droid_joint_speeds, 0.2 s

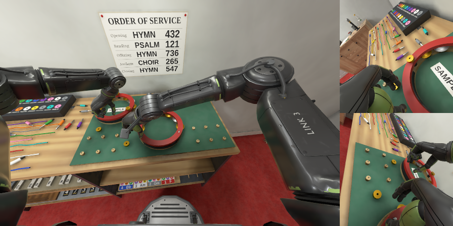R joints 104 4 -108 101 71 -43 50, 394 158 86, 0 1 -100, 49 87 0, 44, tips 15 17 125, 24 76 125, 7 76 125, -10 40 66, -21 39 60. L joints 109 37 -122 88 87 -102 146, 505 321 94, 0 -1 -100, 19 -98 1, 38, tips 15 -20 124, 24 -73 125, 6 -73 125, -10 -40 66, -21 -39 59. Torso joints 345. Base. Head 0 46. Camera 104 2 515, 70 0 -72, 0 -100 0

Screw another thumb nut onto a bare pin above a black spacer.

[0.00, 0.01, 0.00, 0.00, 0.00, 0.00, 0.00, 0.54, 0.000, 0.000, 0.000, 0.000, 0.000, 0.000, 0.000, 0.000, 0.000, 0.000, 0.000, 0.000, 0.000, 0.000, 0.000, 0.00, -0.01, 0.00, -0.01, 0.00, 0.00, 0.00, 0.60, 0.000, 0.000, 0.000, 0.000, 0.000, 0.000, 0.000, 0.000, 0.000, 0.000, 0.000, 0.000, 0.000, 0.000, 0.000, 0.000, 0.000, 0.000, 0.42, 0.00, 0.00]
